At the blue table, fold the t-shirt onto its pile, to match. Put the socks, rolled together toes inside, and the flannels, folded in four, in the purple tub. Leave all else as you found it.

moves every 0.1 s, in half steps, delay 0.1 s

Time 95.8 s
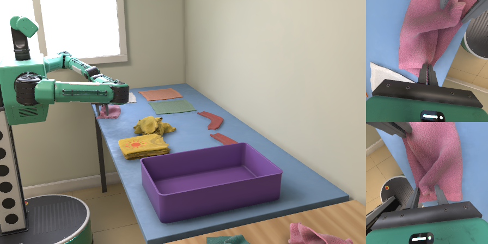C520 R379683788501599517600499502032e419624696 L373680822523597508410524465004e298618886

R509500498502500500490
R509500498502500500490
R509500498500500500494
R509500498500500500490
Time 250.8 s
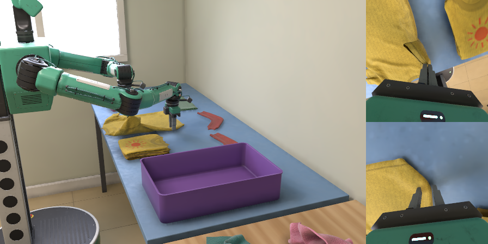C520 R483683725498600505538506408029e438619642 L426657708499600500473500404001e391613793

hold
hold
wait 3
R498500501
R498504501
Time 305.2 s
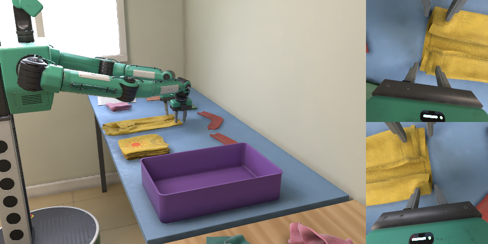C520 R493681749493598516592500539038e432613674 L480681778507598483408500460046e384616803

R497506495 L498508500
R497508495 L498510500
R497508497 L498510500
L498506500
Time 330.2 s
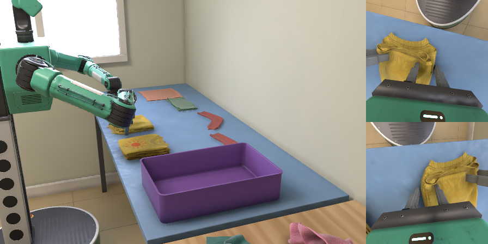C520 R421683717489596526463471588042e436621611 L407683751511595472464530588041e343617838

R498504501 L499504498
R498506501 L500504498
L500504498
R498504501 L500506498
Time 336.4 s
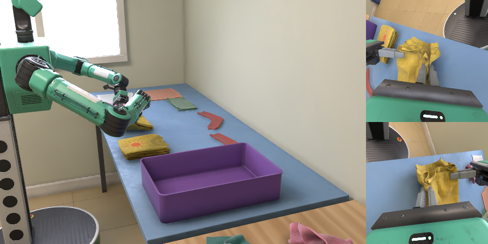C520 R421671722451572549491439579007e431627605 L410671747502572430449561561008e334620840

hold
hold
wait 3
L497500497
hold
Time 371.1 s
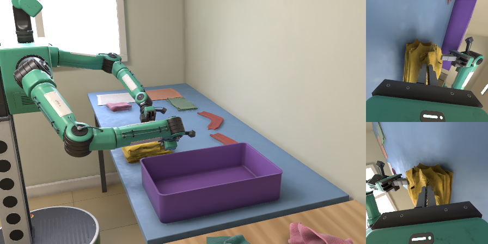C520 R474669645473563573521578441004e405629566 L464669673530550419517414453005e396605787

R501496496 L496498507
R501496496 L495496505
R499498496 L494496507
R499498496 L496498507
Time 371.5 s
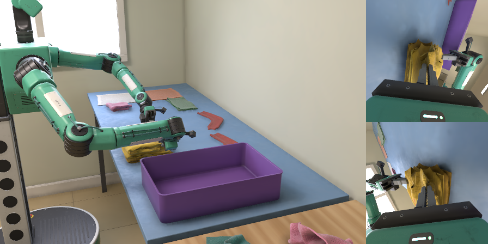C520 R475668643473563573521578441004e405629566 L463669674530550419517414453005e395605788

R499496496 L496498507
R499496496 L496498507
R499496496 L496496507
R501498496 L496496507
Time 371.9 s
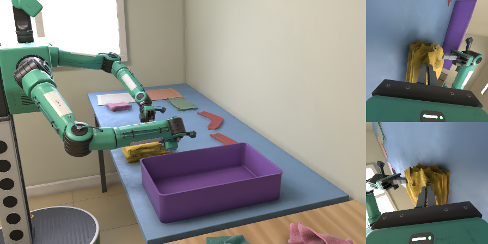C520 R475668642473563573521578441004e405629566 L463669675530550419517414453005e395605790

R501498496 L496498509
R499496498 L496498509
R499496498 L496498507
hold
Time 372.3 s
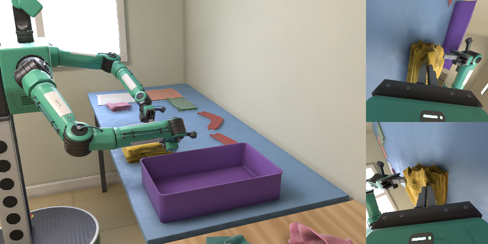C520 R476668641473563573521578441004e405629566 L463669677530550419517414453005e394605791

hold
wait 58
R498498500 L496500501
R498500500 L496502501
R498502501 L497506503
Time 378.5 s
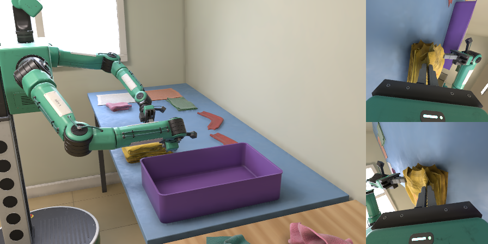C520 R476668641473563573521578441004e405629566 L462669677530550419517414453005e394605791

R498504501 L497506503
R498504500 L497506503
R498502500 L498506501
R498502501 L498506501
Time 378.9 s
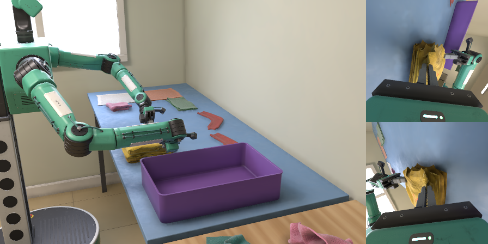C520 R476669641473563573521578441004e405629566 L462671677530550419517414453005e393607791

R498504501 L498506501
R498504500 L497506503
R498502500 L497508503
R498498501 L498498501500500500500
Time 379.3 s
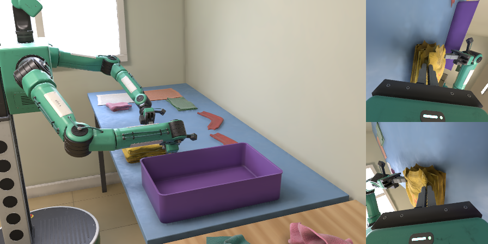C520 R476670641473563573521578441004e405630567 L462672677530550419517413453005e393609791

hold
hold
hold
hold
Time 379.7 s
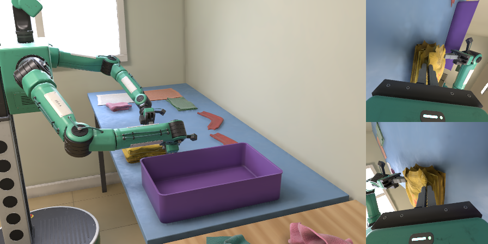C520 R476670641473563573521578441004e405630567 L462672677530550419517413453005e393609791

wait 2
R498500501 L497500505
R495500505 L496500507
R494500507 L496500509
R496500507 L496500509
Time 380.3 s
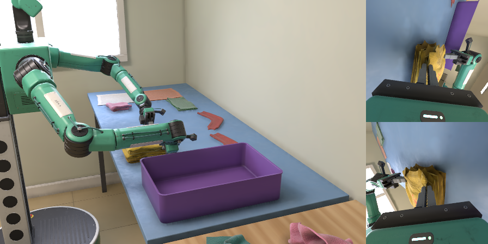C520 R476671641473563573521578441004e405630567 L462672678530550419517413453005e393609792

R496498509 L493500511
R494498509 L493500513
R493498511 L493500513
R493498511 L493498513
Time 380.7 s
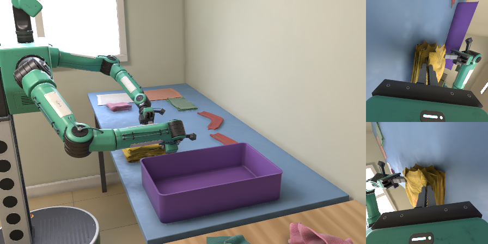C520 R475671643473563573521578441004e405630567 L461672680530550419517413453005e392609794

R493498511 L493498513
R493498511 L493498513
R493498513 L490500514
R493498513 L490500514
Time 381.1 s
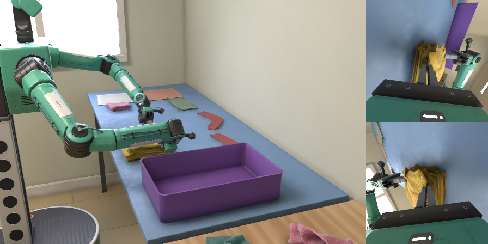C520 R474671646473563573521578441004e404631567 L460672683530550419517413453005e391609796

R493498513 L491500512
R493498511 L493498511
R493498511 L493498511
R493498511 L493498511
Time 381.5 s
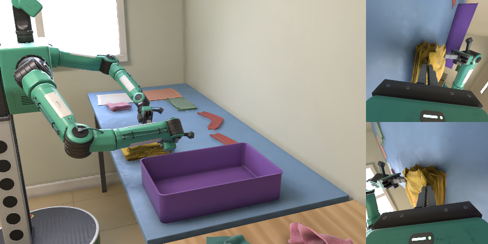C520 R473671648473563573521578441004e404631567 L459672685530550419517413453005e390609798

R494498509 L491498510
R494498509
L495500503
hold
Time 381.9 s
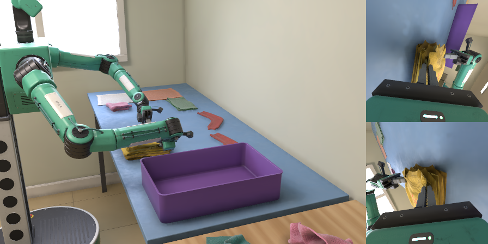C520 R472671650473563573521578441004e404632568 L458672686530550419517413453005e389609799

hold
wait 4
R498494501 L497492503
R498488501 L498488501
R498486501 L498486501
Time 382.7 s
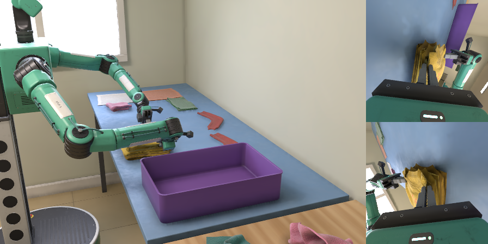C520 R472670650473563573521578441004e404631567 L458672686530550419517413453005e389608800

R498488500500500498515 L496486501500500500513
R498492500 L498488501
R498496501500500500500
hold
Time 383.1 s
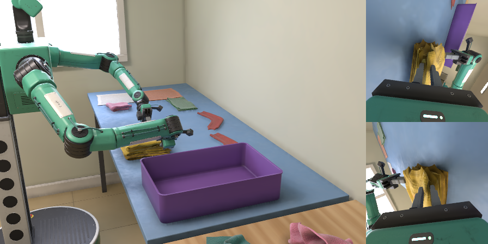C520 R472669650473563573522578441019e404631567 L458670686530550419517414453018e389606800

hold
hold
R498496500
R499496496 L495496505
R500494492 L493494511
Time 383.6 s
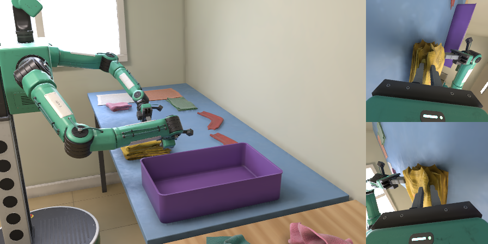C520 R472669649473563573521578441019e404631567 L458670686530550419517414453018e389606800

R503492486 L494492517
R504490482 L491490519
R505490481 L489490522
R505488479 L488490524
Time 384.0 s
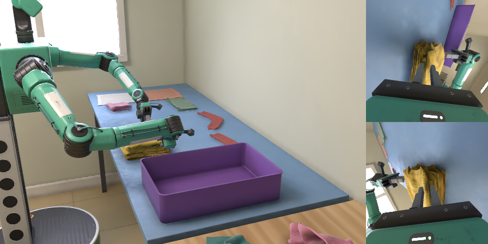C520 R474667646473563573522578441019e404630566 L457668690530550419517413453018e387605804

R506486477 L490486526
R506482477 L490482526e491484519
R506476477 L490476524e491480519
R505468479 L489468520
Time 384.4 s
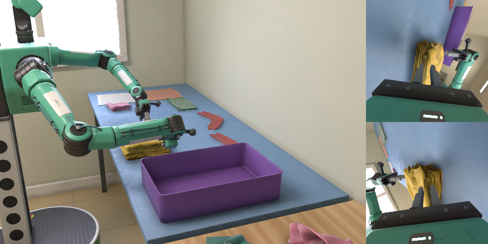C520 R476664641473563573521578441019e404628565 L455665695530550419517414453018e385601809

R504464484 L492464517
R502466490 L492466515
R499478496 L494478507
hold
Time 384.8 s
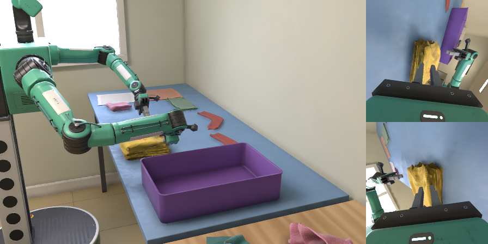C520 R477658637473563573522578441019e405625564 L454659698530550419517414453018e383596812

hold
hold
R499494506494504499500 L503498505506498501500
R499490512488508499503 L508498510511496505500
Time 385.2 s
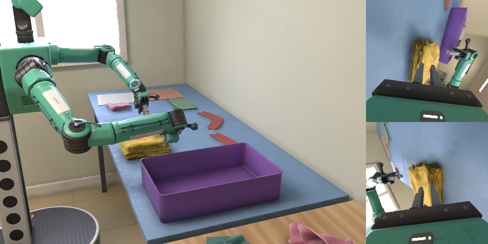C520 R477657638474564572521577440019e405625563 L454659699530552420518414452018e384594811

R501488515486510499500 L511496513515496506500
R502488517484512498504 L513498513517496506503
R504488519480512497500 L515496514519496507500
R503488523478514497503 L517496516521494507500
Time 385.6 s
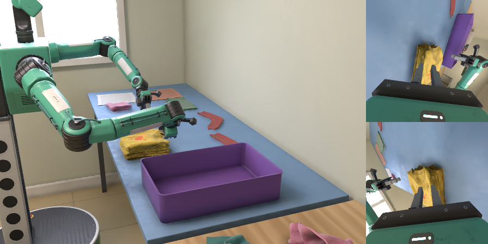C520 R478655641481573566516568429023e406622563 L458658701529563428524422442021e388581806

R504486526478516497500 L520496519523494508500
R504488526476516496500 L520496519525494508500e517444455
R505492530474518496500 L520496521527494508500
R505494532474518498500 L522496522527492508500
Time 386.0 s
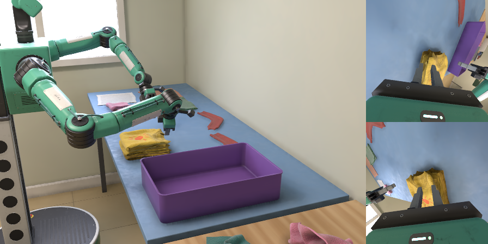C520 R479654647490584553508554416025e409620565 L463658706528576442531435430021e392567796

R505494532476520498500 L523496522527492508500e516468450
R502498533476522496500 L523496522527494508503e514484458
R504500536474522496500 L523496524529492509500e515486454
R504498536474522496500 L523496522529492509500e516492452
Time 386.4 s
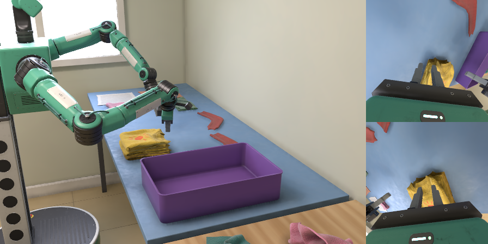C520 R481654654500593537494537407025e415620571 L469657710525588461539453421024e395560786

R504498536476522496500 L522496522527494508500e514500458
R504500536477522494500 L522496522526494510500e516512461
R502500535477520494500 L522494520526492510500e515518463
R502502535478520497500 L520498519525492508500e515522463
